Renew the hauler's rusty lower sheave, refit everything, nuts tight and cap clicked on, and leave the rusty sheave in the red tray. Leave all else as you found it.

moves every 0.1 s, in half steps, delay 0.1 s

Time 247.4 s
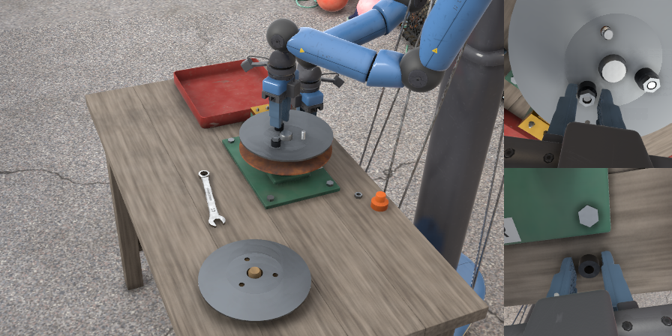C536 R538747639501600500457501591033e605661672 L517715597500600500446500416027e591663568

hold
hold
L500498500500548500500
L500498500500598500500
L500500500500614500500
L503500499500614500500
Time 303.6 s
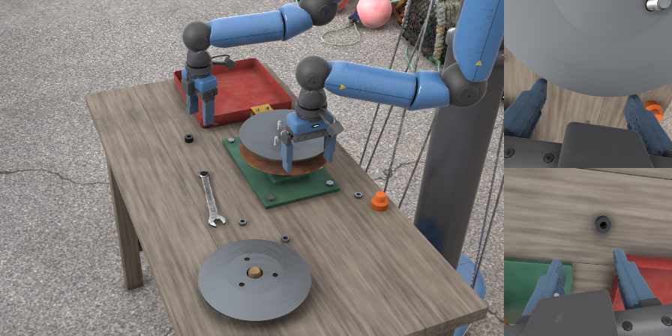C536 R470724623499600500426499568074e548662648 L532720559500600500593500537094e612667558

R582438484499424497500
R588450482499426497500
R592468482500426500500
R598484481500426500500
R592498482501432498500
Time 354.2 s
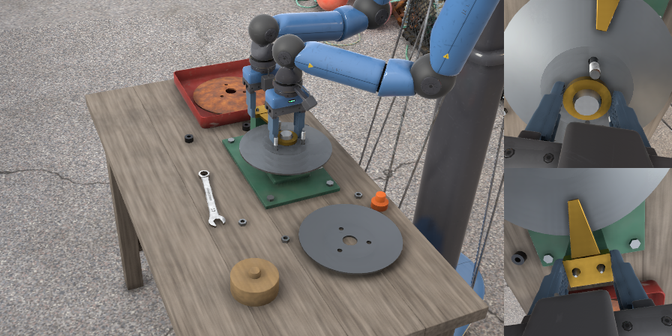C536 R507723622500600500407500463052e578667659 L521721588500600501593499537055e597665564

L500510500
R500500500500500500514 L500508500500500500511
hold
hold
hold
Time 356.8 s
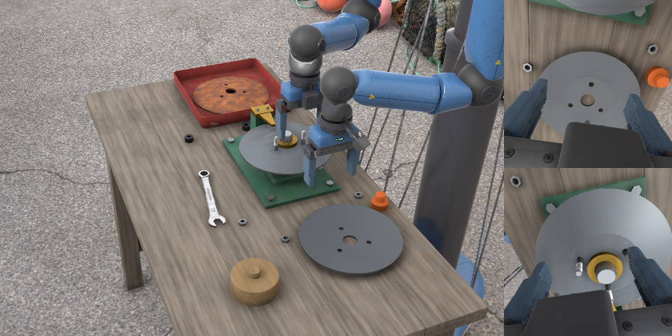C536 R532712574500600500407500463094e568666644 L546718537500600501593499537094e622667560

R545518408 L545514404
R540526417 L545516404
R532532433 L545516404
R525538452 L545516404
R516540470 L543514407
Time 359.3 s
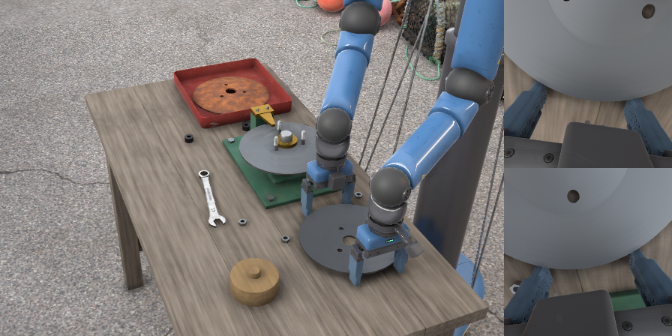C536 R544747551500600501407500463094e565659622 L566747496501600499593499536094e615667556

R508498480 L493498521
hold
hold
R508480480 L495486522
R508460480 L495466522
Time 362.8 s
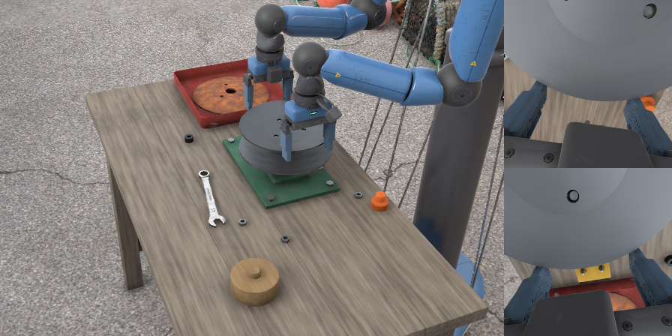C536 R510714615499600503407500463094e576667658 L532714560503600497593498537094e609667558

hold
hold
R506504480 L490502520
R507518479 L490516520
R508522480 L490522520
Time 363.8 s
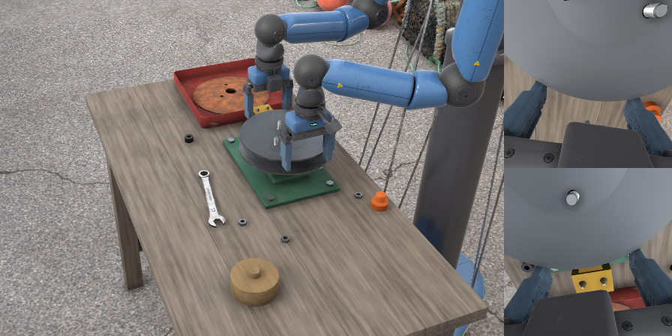C536 R510720615499600501407500462094e576667658 L532720560501600499593499537094e611667558

L502498492
hold
hold
hold
R497482501500502500500 L501484498500498500500
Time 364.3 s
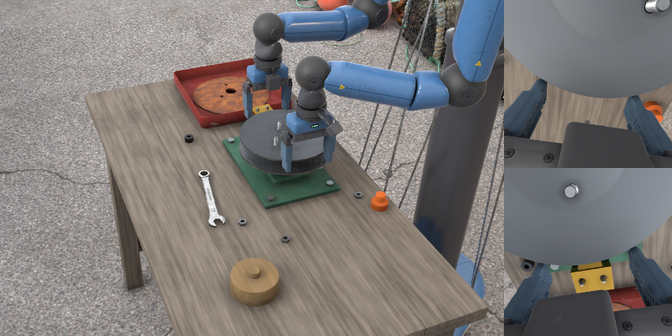C536 R510720616500600500407500463094e577667659 L532720559500600500593499537094e612667558

R492466503500508500460 L500468496500494500460
R475466505500524500460 L494468486500476500460
R452476509500544500460 L490476472500454500460
R423488514500564500500 L481486454500432500460
R401500517502578501500 L477498441498418499460
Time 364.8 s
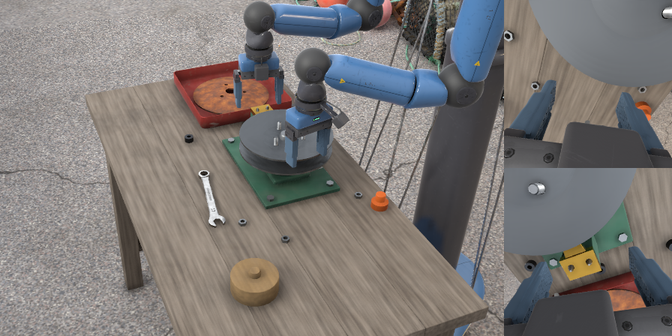C536 R499713618500600499400500495083e569667654 L530713553500600501575500566060e609667557

R394514517502586501460 L474512437498412499470
R396528518500588500465 L475522440500410500500
R402542519500588500500 L479534444500410500500
R408552518501588503500 L482542448498410499500
R415558517501586503500 L484548453498410499500
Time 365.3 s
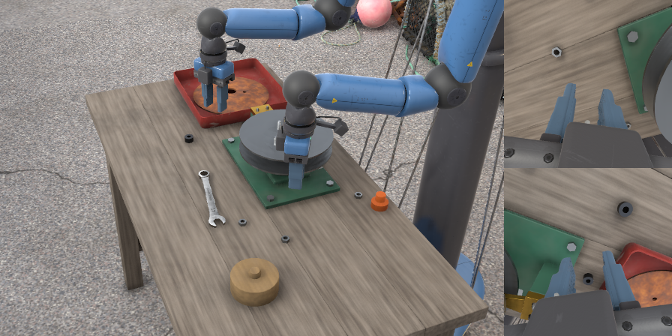C536 R471722623500600500429500571034e547662648 L524721536500600500499500600030e601666554

R422558516499580502500 L484550456500410500500
R440548512499564502500 L485550459499414502500
R459532506500544500500 L485548463497420501500
R480516503502522501500 L490536472500438500500
L496522482500460500500
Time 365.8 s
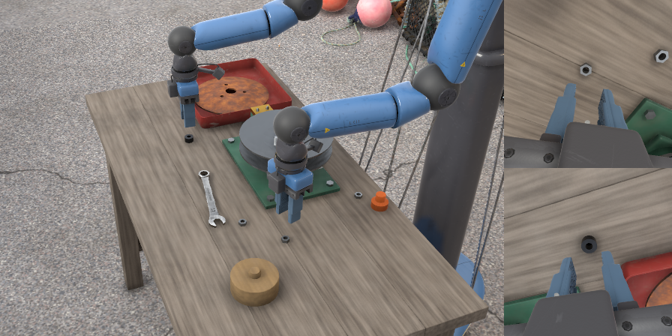C536 R456733626500600500474500597034e531655646 L520734526501600500431500572030e595664551

L498510490499480502500
L501502498499494502500
hold
hold
hold
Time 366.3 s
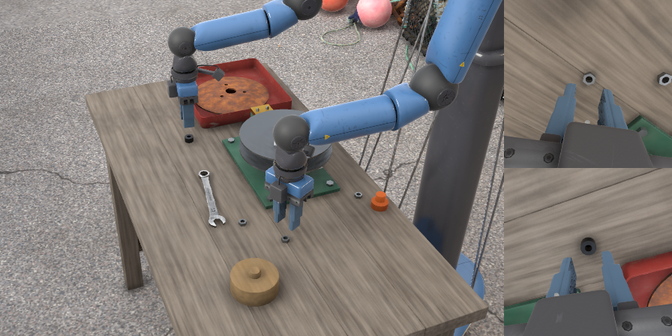C536 R457733625500600500474499597034e531655646 L520735525500600500424500565030e594664550

hold
R500516500 L500512500
R502534501 L499528502
R501544503 L497542501
R501550503 L497546501500502500500
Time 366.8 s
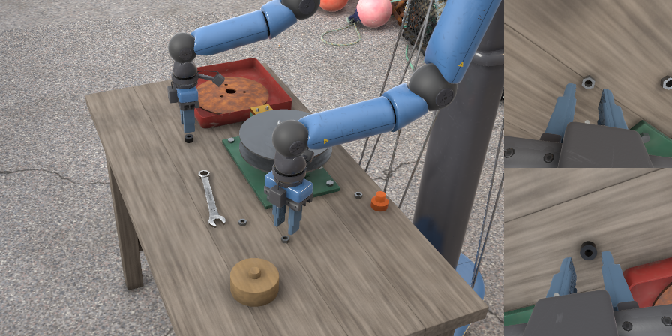C536 R457740626500600501474499597034e529654645 L519741525500600500425500566030e593664550

R502544501 L498540499
R500530500 L500528500
R500516500 L502514501
L502502501
hold
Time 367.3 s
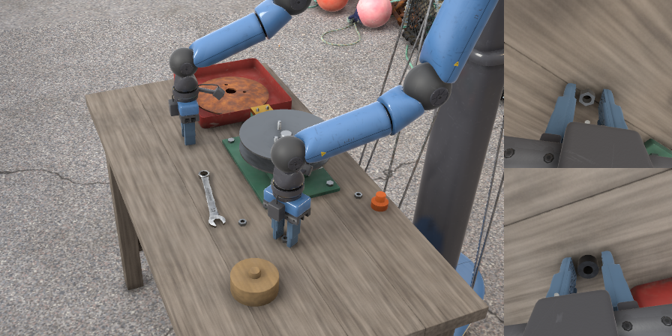C536 R457747626500600501474499597034e525651644 L519748525500600500425500566030e591663549

R502498501500500500467 L500498500500500500470
L500500500
R500500500
hold
hold
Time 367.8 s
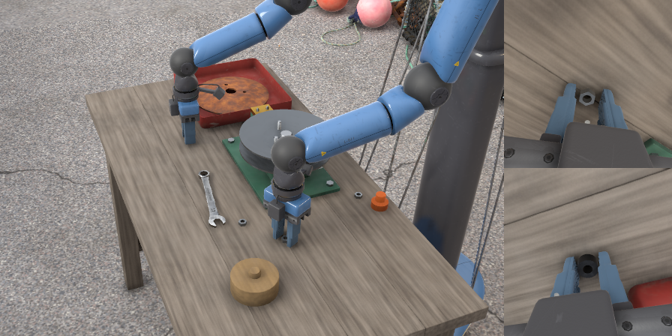C536 R457747626500600501474499597023e525651644 L519748525500600500425500566017e591663549

hold
hold
hold
R501480498
R502458496499498502500
R513446489
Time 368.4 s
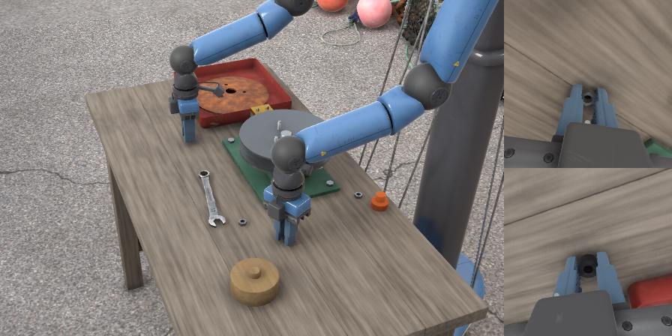C536 R457744626500600500474499596023e526652644 L519748525500600500425500566016e591663549

R525442482498496499500
R538438470501496498500
R551438459501496498500
R561442451501496498500
R566448446500494500500
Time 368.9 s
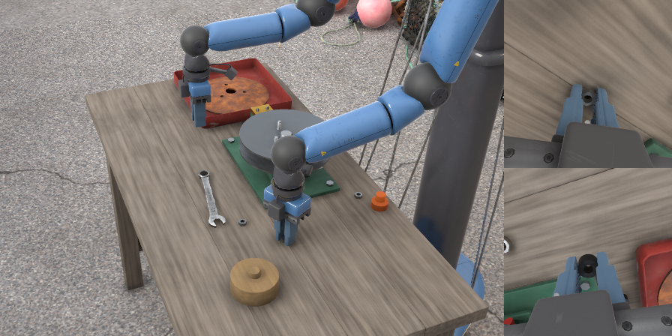C536 R466728618499600500470500595023e540659645 L519748525500600500425500566016e591663549

R568452443498494499500
R570454442499496497500
R571458440501496498500
R574460439500494500500
R574460439498494499500
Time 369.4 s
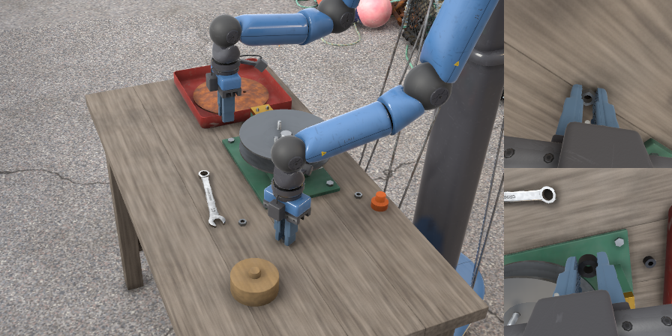C536 R488714601499600500465499594023e555664644 L519748525500600500425500566016e591663549

R574462439499494497500
R574464439
R572464438500496500500
R568470443500494500500
R560478450
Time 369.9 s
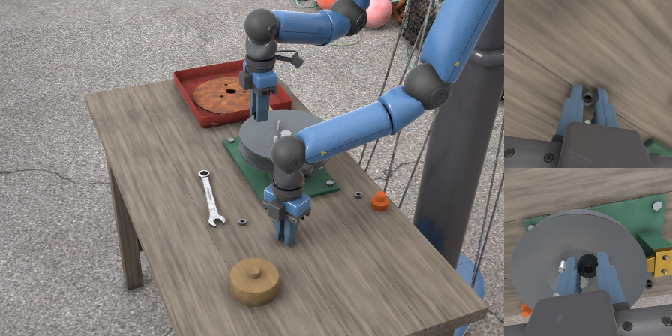C536 R508704584499600500460499592023e561665642 L519748525500600500425500566016e591663549

R542490466499498497500
R526502480499498497500
R512504490
hold
hold
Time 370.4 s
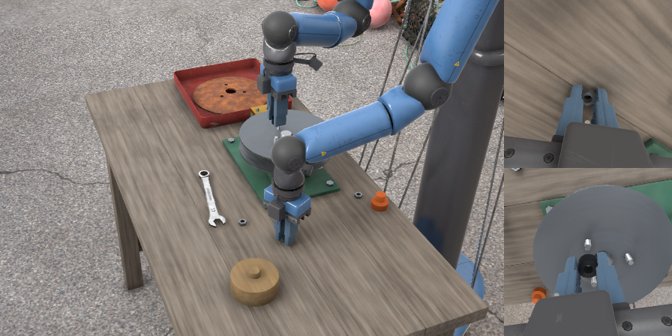C536 R515703579500600500459500591023e562664640 L519748525500600500425500566016e591663549

R500518500
R498536499
R499542502
R499538502
R500530500
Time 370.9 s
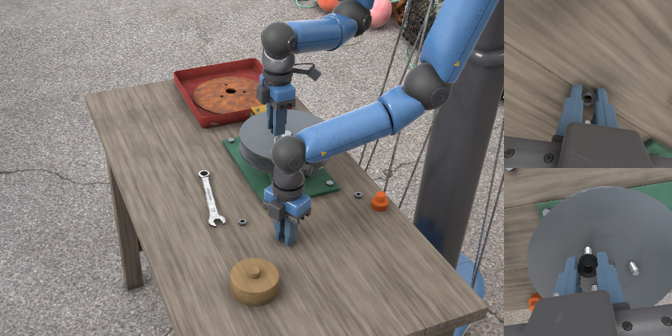C536 R514712579500600500459500591023e563665642 L519748525500600500425500566016e591663549

R500522500
R502518501
R500520500
R500518500
R500516500
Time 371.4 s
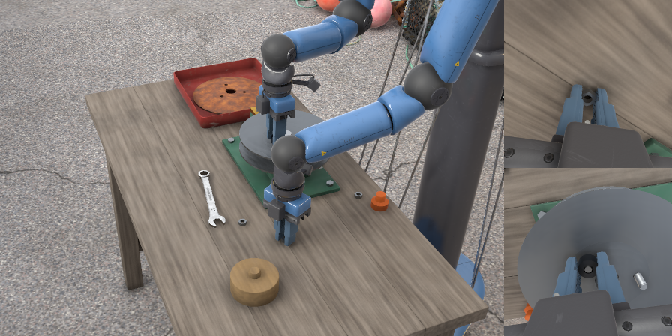C536 R514718579500600500459500591023e563665642 L519748525500600500425500566016e591663549

R500510500
hold
hold
R500500500500500500510
hold
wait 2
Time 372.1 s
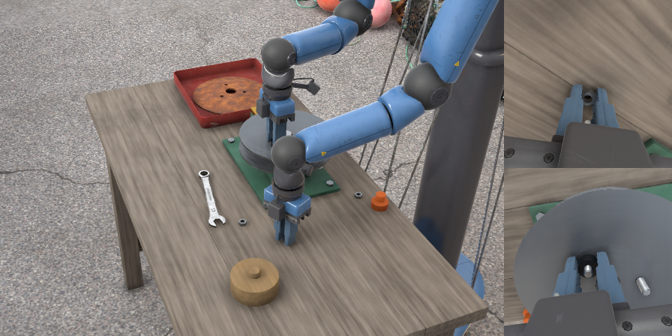C536 R514719579500600500459500591024e563665642 L519748525500600500425500566016e591663549

hold
hold
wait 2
R500480500 L501482503500496500500
R499462502500498500500 L499462506500488500500
R498462508500494500500 L499448524500468500500
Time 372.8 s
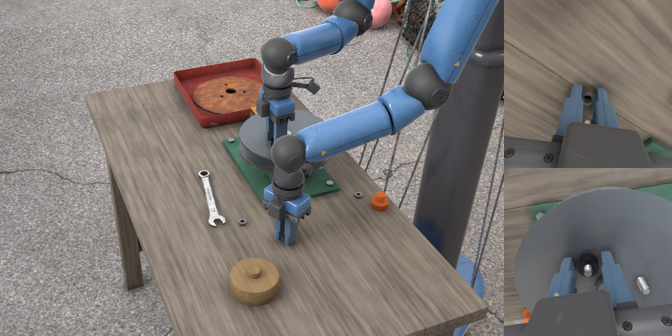C536 R514716579500600500459500591033e563665642 L519745525500600500423500564016e592663550

R496470521500488500500 L499438542500450500500
R489478544500476500500 L496430556500438500500
R481486567500466500500 L496428565501430498500
R476494586500458500500 L494426569501428498500
R474498594500452500500 L496428570501428498500
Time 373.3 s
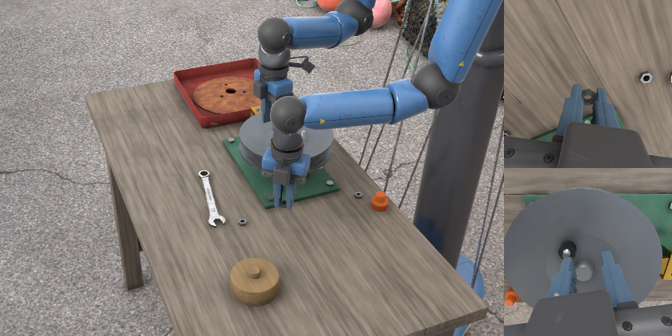C536 R511710591500600499440500580033e566666649 L518727539500600500401500516016e597665554

R473500596502450501500 L496430570500428500500
R473502596502450501500 L495430571500428500500
R473506596502450501500 L494434573502428501500
R473512596502450501500 L493440575503430499500
R474520594502450501500 L495452576501434498500
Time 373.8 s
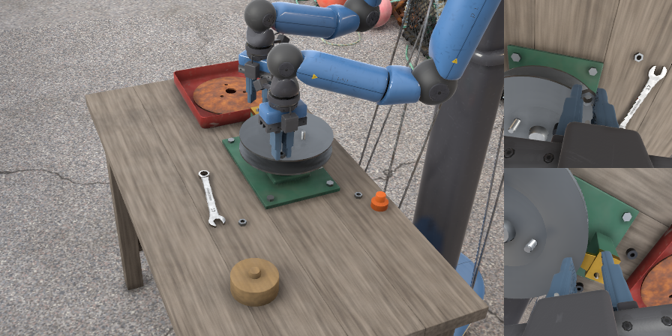C536 R503711617500600499410500544033e572667656 L516708559499600500414499449016e594664559

R476530591502452501500 L494466573500440500500
R478542578502454501500 L494486569500446500500
R481552562502458501500 L495502563501452498500
R486562545500460500500 L496514543502466501500
R492568529500462500500 L498520521502478501500
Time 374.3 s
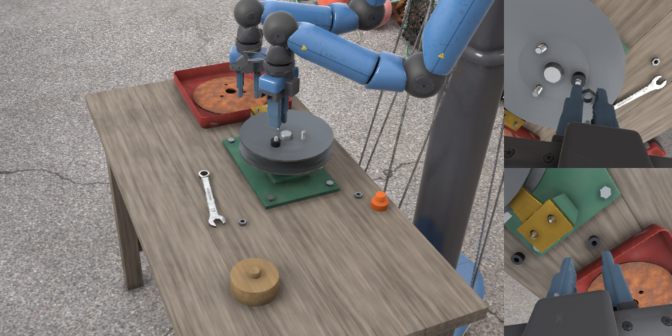C536 R497722638500600499400500502033e574667657 L514702578500600500450500414016e590663563

R494558515501470503500 L501514507
R499542506501478503500
R502522501502488501500 L503500499500500500500
hold
L500500500
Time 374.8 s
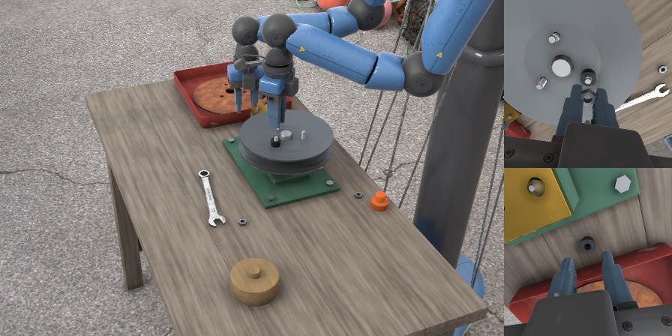C536 R496733641500600500402500480033e574667657 L515705579500600500456500410016e591663563

hold
L500502500
L500516500
L500530500
L500534500
L501532498
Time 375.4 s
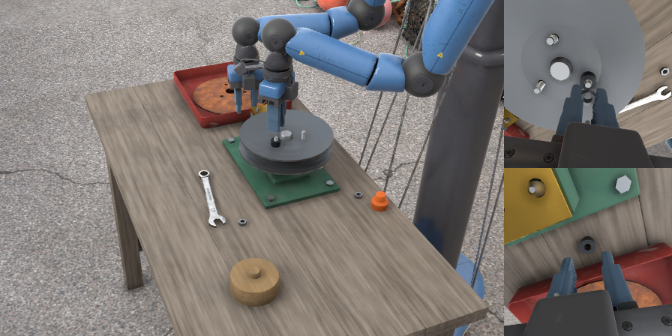C536 R496733641500600500402500480033e574667657 L514710579500600500456500410016e592664563

L500522500
L500512500
L500506500
L500506500
hold
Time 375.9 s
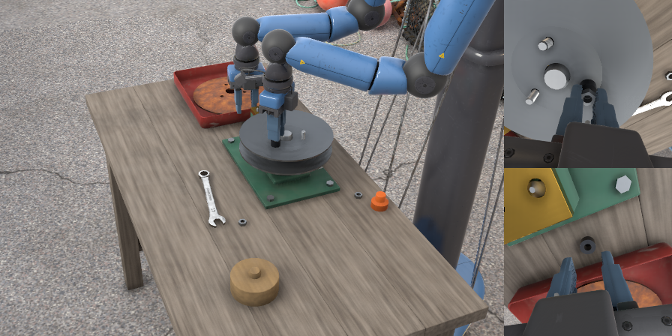C536 R496733641500600500402500480033e574667657 L514714579500600500456500410016e592664563

hold
hold
R498516499 L500502500500546500500
R498534499 L500502500500592500500
R498546499 L500502500500606500500
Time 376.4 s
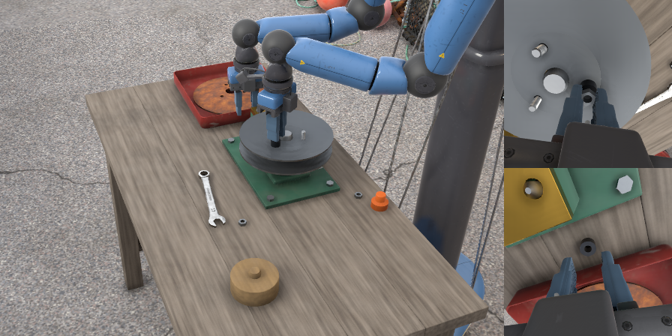C536 R496737641500600500402500480033e573667657 L514714579500600500428500430016e592664563

R500550500 L500502500500608500500
R500544500 L500502500502610501500
R500532500500500500467 L500502500502612501500
R500516500 L500502500500610500500
L500502500500610500500
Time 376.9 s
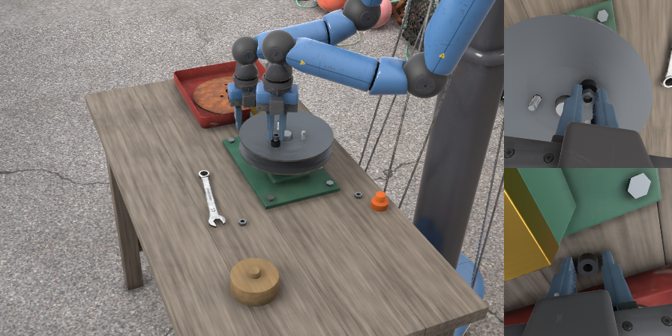C536 R496747641500600500402500480025e571667657 L514714579500600500403500526016e592664563

L500502500500610500500
L500502500500610500500
L500502500500610500500
L500502500500610500500
L500502500502610501500
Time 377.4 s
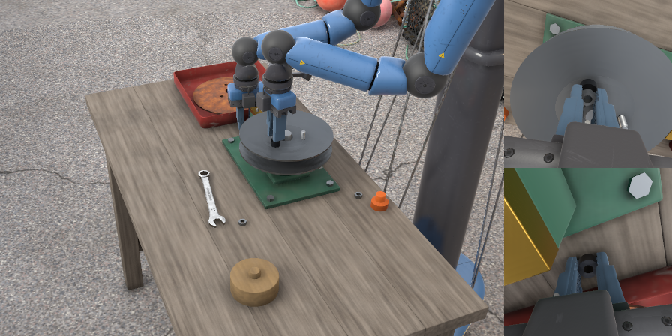C536 R496747641500600500402500480023e571667657 L514714579500600500473500596016e592664563

L500502500502610501500
L500502500500610500500
L500500500500610500500
L500500500500610500500
L500500500500610500500
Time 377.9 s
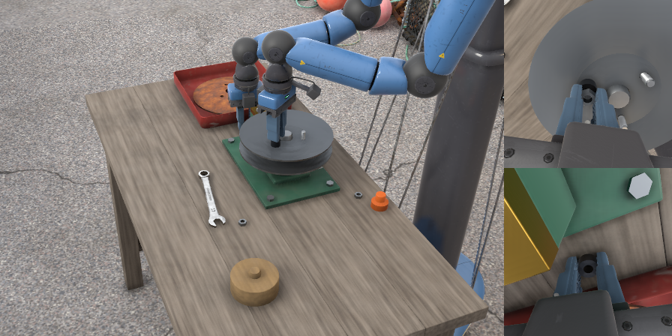C536 R496747641500600500402500480023e571667657 L514714579500600500562500578016e592664563

L500500500500608500500
L500500500500608500500
L500500500500608500500
L500500500500610500500
L500500500500610500500
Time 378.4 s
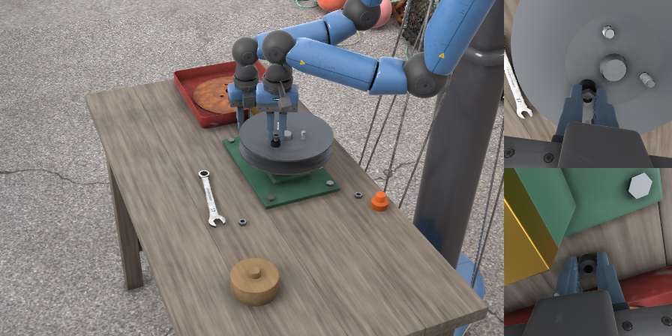C536 R496747641500600500402500480023e571667657 L514715579500600500597500476016e592664563

L500500500500608500500
L500500500502608501500
L500500500502608501500
L500500500500608500500
L500500500500602500500
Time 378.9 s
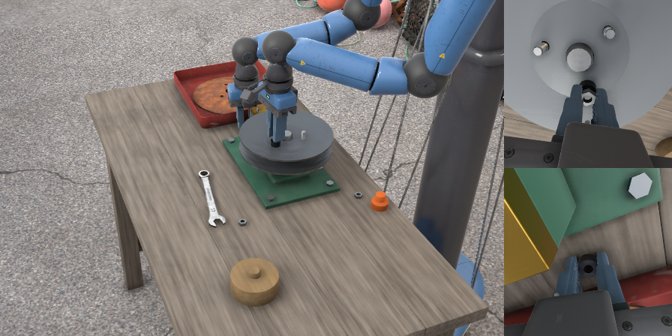C536 R496747641500600500402500480023e571667657 L514715579500600500538500408016e592664563

L500500500500564500500
hold
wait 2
L500500500500500500511
hold
hold
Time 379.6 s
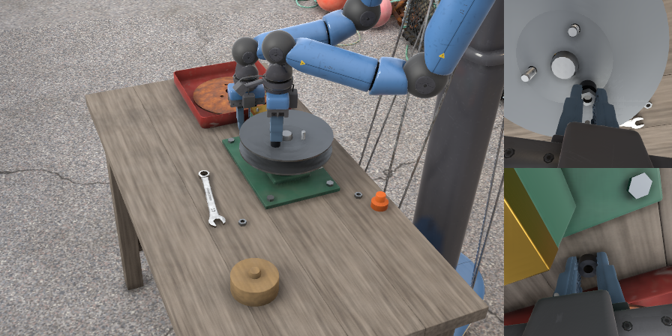C536 R496747641500600500402500480022e571667657 L514715579500600500501500400016e592664563

hold
hold
hold
L500498500500474500500
L500498500500428500500
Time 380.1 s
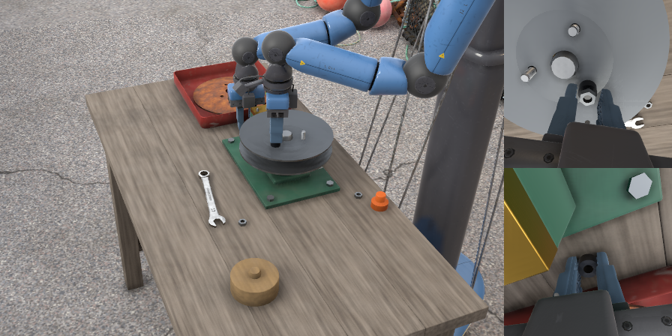C536 R496747641500600500402500480022e571667657 L514715579500600500509500400027e592664563

L500498500500398500500
L500500500500388500500
L500500500500386500500
L502500501500386500500
L502500501500386500500
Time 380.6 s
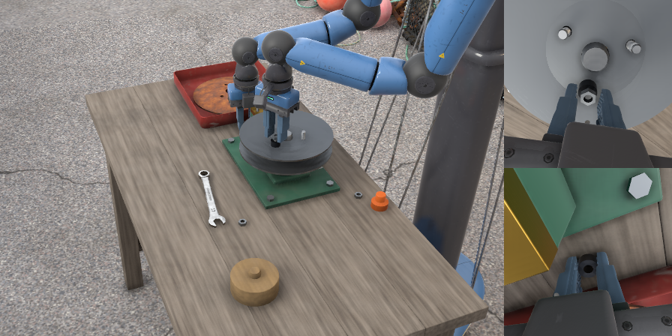C536 R496747641500600500402500480022e571667657 L514715579500600500590500457027e592664563

L500500500500386500500
L501500498500386500500
L501498498500386500500
L500498500501386498500
L500500500501386498500
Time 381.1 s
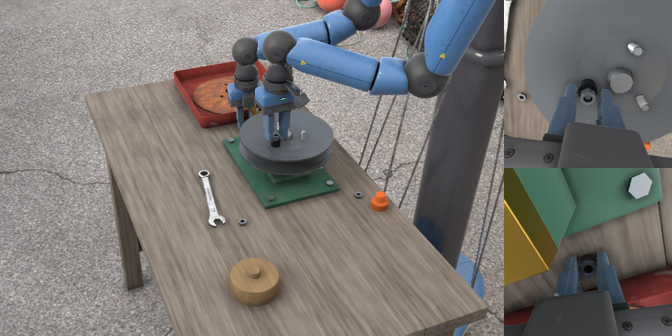C536 R496747641500600500402500480022e571667657 L514714579500600500580500560027e592664563

L500500500500386500500
L500500500498386499500
L502500501500386500500
L502500501500386500500
L500498500500386500500
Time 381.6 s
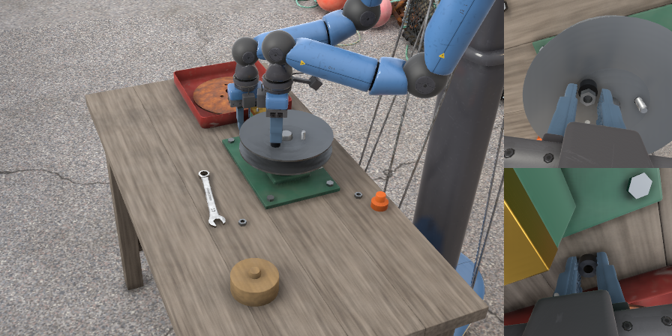C536 R496747641500600500402500480022e571667657 L515715579500600500483500599027e592664563

L500498500500386500500
L500500500500386500500
L500500500500386500500
L500500500500386500500
L500500500500386500500
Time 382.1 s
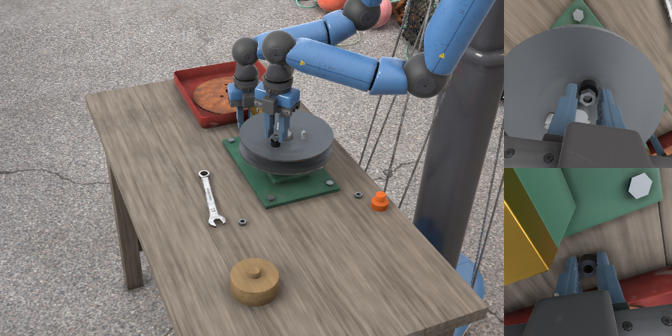C536 R496747641500600500402500480022e571667657 L514715579500600500405500531027e592664563

L500500500500386500500
L500498500500386500500
L500498500500412500473
L500500500500458500500
hold
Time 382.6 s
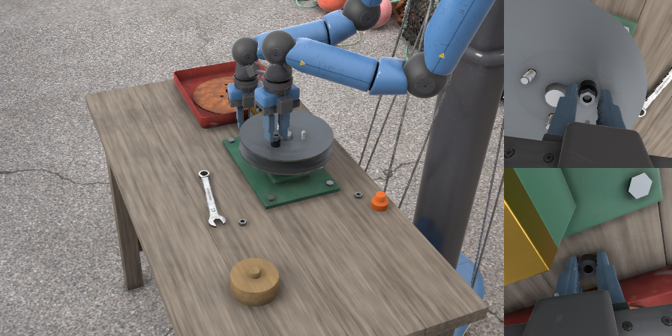C536 R496747641500600500402500480022e571667657 L514715579500600500414500450026e592664563

hold
hold
hold
L500498500500526500500
L500498500500572500500
L500498500500604500500
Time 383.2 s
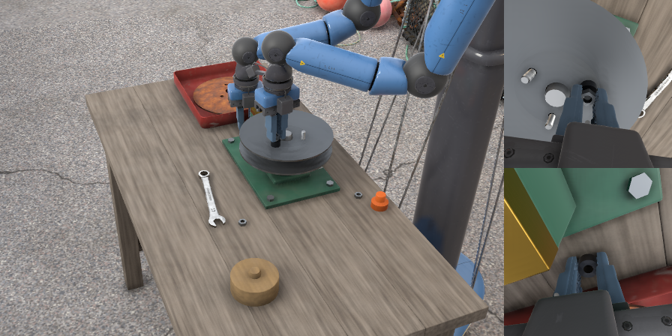C536 R496747641500600500402500480022e571667657 L514715579500600500407500464016e592664563

L500498500500612500500
L500498500502614501500
L500498500502614501500
L500498500500614500500
L500498500500614500500
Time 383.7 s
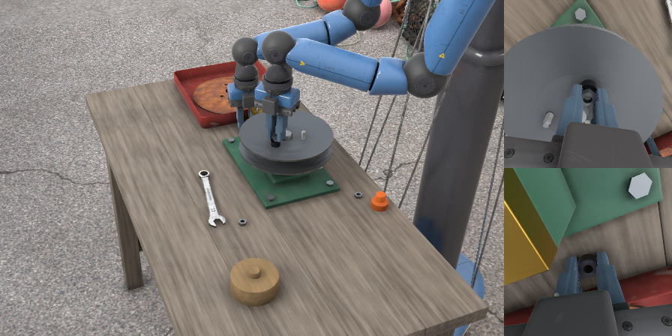C536 R496747641500600500402500480022e571667657 L514715579500600500424500565016e592664563

L500498500500614500500
L500498500500614500500
L500498500500614500500
L500498500502614501500
L500498500502614501500
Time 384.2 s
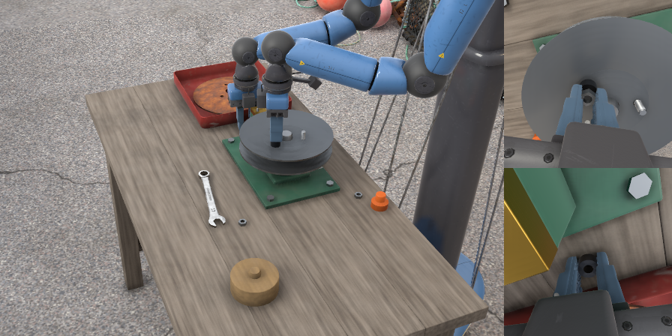C536 R496747641500600500402500480022e571667657 L514715579500600500522500598016e592664563

L500498500500614500500
L500498500500614500500
L500498500500614500500
L500498500500614500500
L500498500502614501500
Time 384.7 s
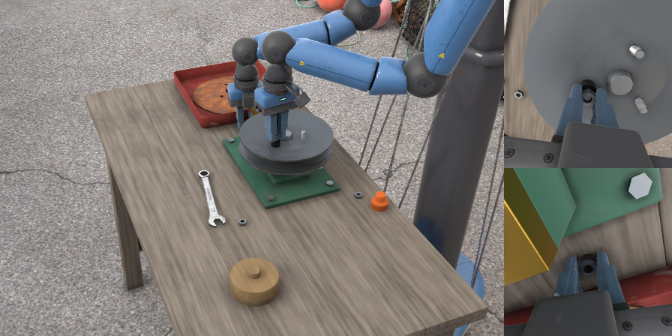C536 R496747641500600500402500480022e571667657 L514715579500600500597500525016e592664563

L500498500502614501500
L500498500500614500500
L500498500500614500500
L500498500502614501500
L500498500502614501500
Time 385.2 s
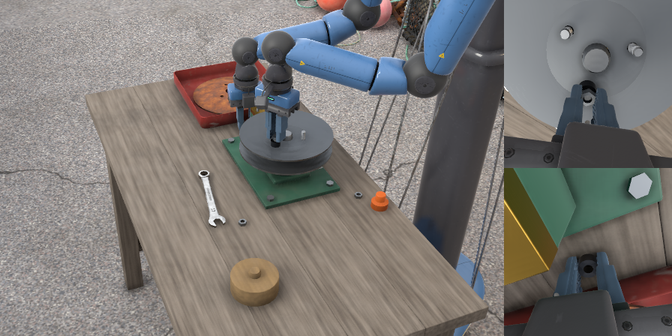C536 R496747641500600500402500480022e571667657 L514715579500600500567500426016e592664563

L500498500500614500500
L500498500500588500511
L500498500502542501500
hold
L500498500500502500500
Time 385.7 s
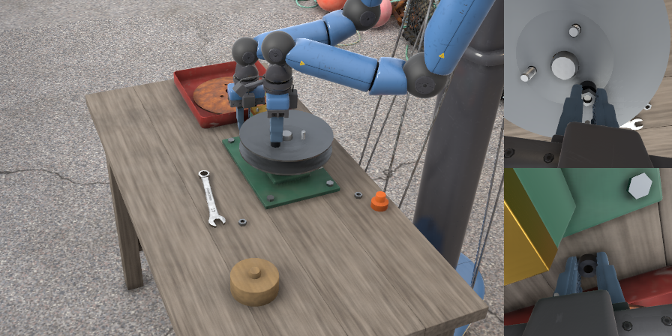C536 R496747641500600500402500480022e571667657 L514715579500600500501500400025e592664563

hold
hold
L500500500500472500500
L500500500500426500500
L502500501500396500500
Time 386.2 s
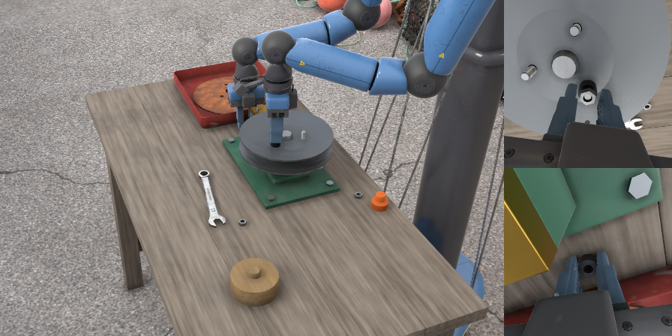C536 R496747641500600500402500480022e571667657 L514715579500600500517500401027e592664563

L502500501500388500500
L500500500500386500500
L501500498498386499500
L501500498498386499500
L500500500500386500500
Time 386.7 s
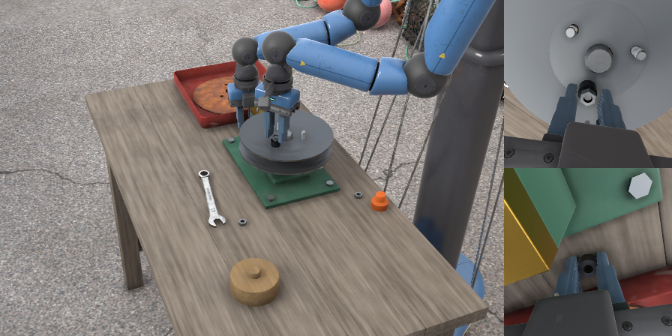C536 R496747641500600500402500480022e571667657 L514715579500600500595500467027e592664563

L500498500500386500500
L500498500500386500500
L500500500500386500500
L502500501500386500500
L500500500500386500500
